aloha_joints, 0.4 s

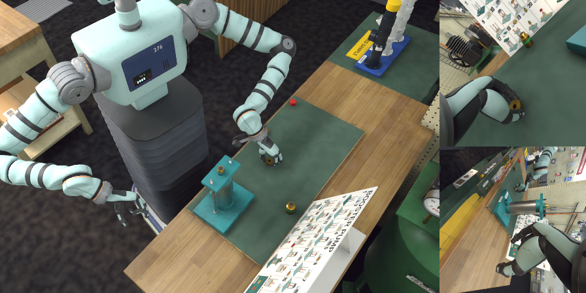R joints -5 71 0 130 85 -53 -36, 397 -308 163, 56 -15 -82, 27 96 0, 32, tips 13 8 105, 13 70 106, 5 37 62. L joints 53 51 -76 113 53 -99 132, 450 183 28, 0 0 -100, -94 -35 0, 18, tips 13 -23 104, 18 -53 105, 3 -56 105. Torso joints 300. Base. Camera 949 -385 1144, -48 35 -80, 64 76 -5
[0.922, 0.885, -1.319, 1.966, 0.929, -1.728, 2.307, 0.23, 0.013, -0.023, 0.104, 0.018, -0.053, 0.105, 0.003, -0.056, 0.105, -0.080, 1.246, -0.003, 2.276, 1.480, -0.931, -0.625, 0.40, 0.013, 0.008, 0.105, 0.013, 0.070, 0.106, 0.005, 0.037, 0.062, 0.300, 0.000, 0.000, 0.000]

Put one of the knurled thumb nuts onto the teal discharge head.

[0.982, 0.899, -1.292, 2.020, 1.040, -1.812, 2.336, 0.05, 0.014, -0.037, 0.101, 0.017, -0.045, 0.102, 0.003, -0.051, 0.103, -0.080, 1.243, -0.006, 2.274, 1.479, -0.930, -0.628, 0.40, 0.013, 0.009, 0.105, 0.013, 0.070, 0.106, 0.005, 0.037, 0.062, 0.301, 0.000, 0.000, 0.000]
